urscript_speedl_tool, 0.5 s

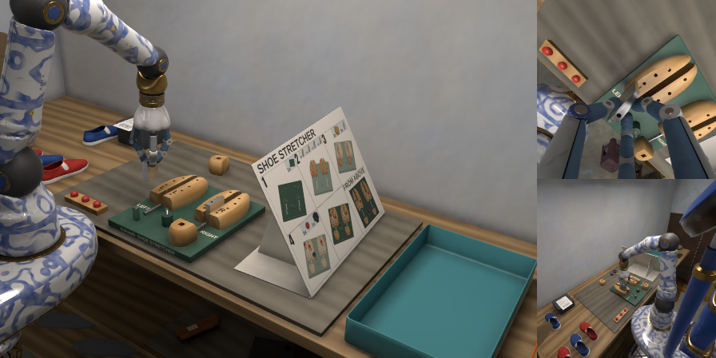R -278 603 1294, -8 100 2, 96 8 -26, 15, tips 0 -18 147, 13 8 145, -12 8 146. Base. Camera 754, 1 45 89, 100 -3 0

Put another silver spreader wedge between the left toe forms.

speedl(in_tool([0.011, 0.082, 0.019, 0.01, 0.02, 0.45]), a=5)
rq_move(255)
set_thumb([0.000, 0.002, 0.001])
set_index([0.002, -0.002, 0.000])
set_middle([0.000, 0.000, 0.000])
set_base([0.000, 0.000, 0.000])
